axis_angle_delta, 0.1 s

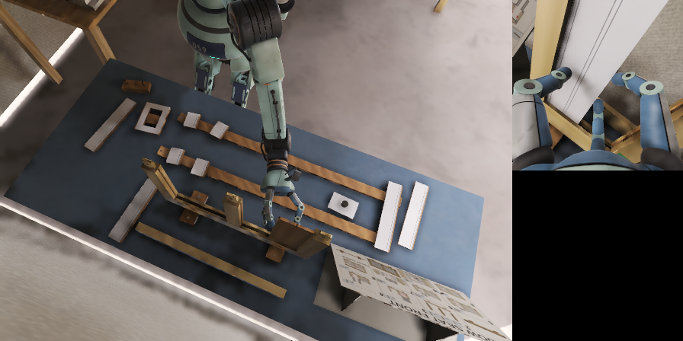R 584 460 182, 93 36 -3, 36 -93 -1, 61, tips 0 -51 147, 28 16 147, -27 17 146. Base. Camera 793 459 1026, -36 -12 -92, -38 92 3

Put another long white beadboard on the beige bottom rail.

position: -0.2 -0.1 0.0; rotation: 0.68 0.59 0.44 0.1; gripper: 6.1; thumb: 0.0 0.0 0.0; index: 0.0 0.0 0.0; middle: -0.2 -0.5 0.1
base: 0.0 0.0 0.0
